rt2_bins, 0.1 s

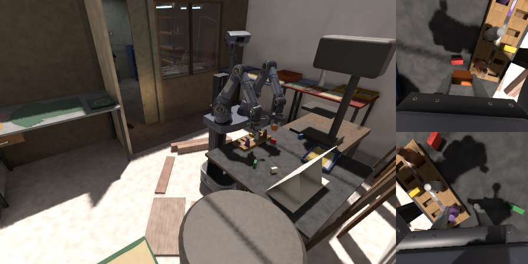R 413 -127 943, 3 13 -99, 87 -50 -4, 57. L 429 91 957, 0 1 -100, -98 -18 0, 43. Base. Camera 1235 -1257 1759, -70 50 -51, 58 82 0

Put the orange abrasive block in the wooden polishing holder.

0 139 116 129 125 128 117 117 116 125 128 128 128 124 167 128 128 128
